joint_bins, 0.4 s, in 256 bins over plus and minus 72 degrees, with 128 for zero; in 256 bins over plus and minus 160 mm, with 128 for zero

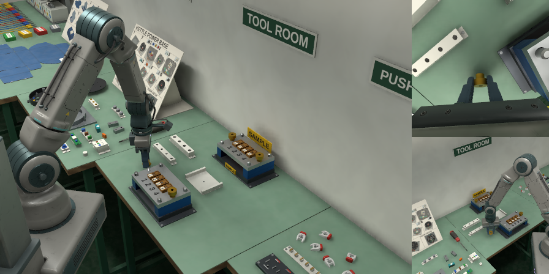R joints 40 34 19 124 -28 25 -102, 436 -168 32, 0 -2 -100, -97 -23 0, 25. Torso joints 513. Base. Camera -789 -606 943, 83 15 -53, 18 -98 0

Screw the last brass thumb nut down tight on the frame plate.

162 156 151 96 168 179 77 0 128 128 128 128
